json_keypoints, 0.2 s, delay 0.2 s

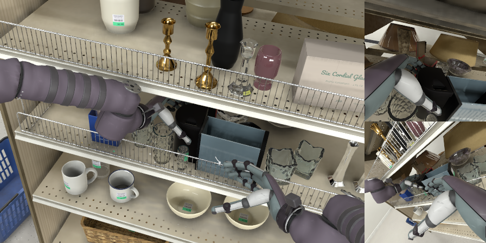R 522 -192 949, 0 96 -29, 100 0 0, 114, tips 16 -24 137, 21 109 141, 4 109 141, -12 110 136, -28 111 118. L 746 -46 910, 34 -69 -64, -94 -29 -18, 109, tips 15 20 139, 21 -104 141, 4 -104 141, -12 -104 136, -28 -104 121. Camera -98 -236 1677, 73 18 -66, 28 -96 6
{"right": {"points": [521.9, -307.2, 983.7, 454.4, -192.4, 949.5, 588.6, -192.2, 949.0], "thumb": [15.6, -24.5, 137.2], "index": [20.8, 109.4, 140.7], "middle": [3.5, 109.4, 140.7], "ring": [-12.2, 109.8, 135.7], "little": [-28.0, 111.3, 118.0]}, "left": {"points": [706.2, 37.2, 986.5, 686.0, -64.9, 898.8, 807.0, -27.4, 921.6], "thumb": [14.8, 20.0, 138.8], "index": [21.5, -103.7, 140.6], "middle": [4.4, -103.8, 140.5], "ring": [-12.5, -104.1, 136.1], "little": [-27.7, -104.3, 121.2]}}

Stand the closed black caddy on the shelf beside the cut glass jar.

{"right": {"points": [521.7, -307.4, 983.7, 454.4, -192.6, 949.4, 588.6, -192.5, 948.8], "thumb": [15.6, -24.7, 137.1], "index": [20.7, 109.4, 140.7], "middle": [3.6, 109.6, 140.7], "ring": [-12.2, 110.0, 135.6], "little": [-27.7, 111.7, 117.9]}, "left": {"points": [681.3, 71.6, 1015.4, 663.9, -32.0, 928.7, 783.7, 10.6, 949.5], "thumb": [14.7, 20.3, 139.4], "index": [21.4, -103.9, 140.5], "middle": [4.4, -104.0, 140.5], "ring": [-12.4, -104.0, 135.9], "little": [-27.7, -104.7, 121.0]}}
